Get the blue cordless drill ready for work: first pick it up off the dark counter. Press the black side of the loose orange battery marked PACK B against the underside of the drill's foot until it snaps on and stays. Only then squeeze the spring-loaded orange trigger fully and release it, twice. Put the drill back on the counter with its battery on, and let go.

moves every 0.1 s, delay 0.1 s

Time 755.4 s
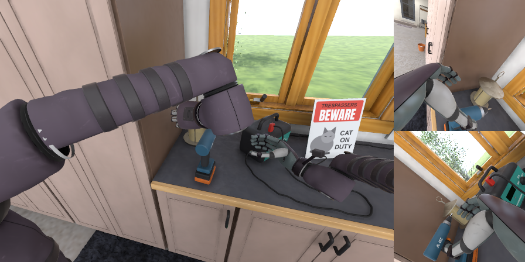C532 R556593370406504533533497594076t515496640i521588640m504587640r488588636l473590620e585543255 L506560367527559576594500467099t515515640i521401641m504401641r487400636l472397621e438539271

hold
hold
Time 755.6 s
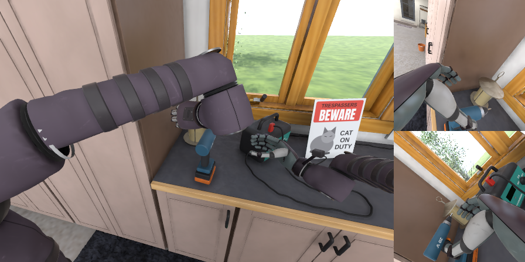C532 R556593370406504533533497594076t515496640i521588640m504587640r488588636l473590620e585543255 L506560367527559576594500467099t515515640i521401641m504401641r487400636l472397621e438539271

done
